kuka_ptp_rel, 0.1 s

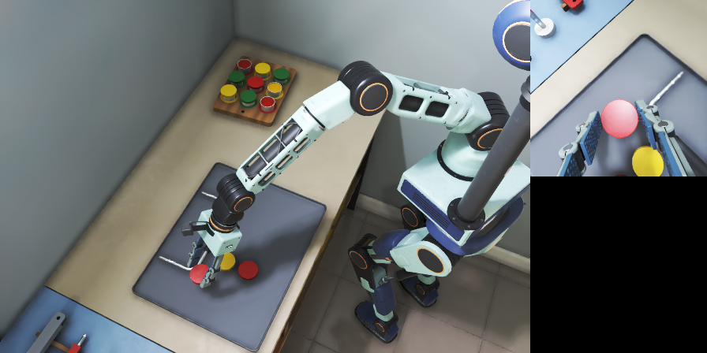R joints -58 58 22 70 -21 31 -4, 246 704 873, 3 42 -91, 100 -7 0, 52. Torso joints 359. Base. Camera -281 912 2072, 45 -35 -82, -62 -79 0

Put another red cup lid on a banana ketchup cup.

PTP_REL {A1 1.67, A2 -1.63, A3 -0.75, A4 3.13, A5 0.28, A6 -1.86, A7 0.80}
GRIP(49.0)
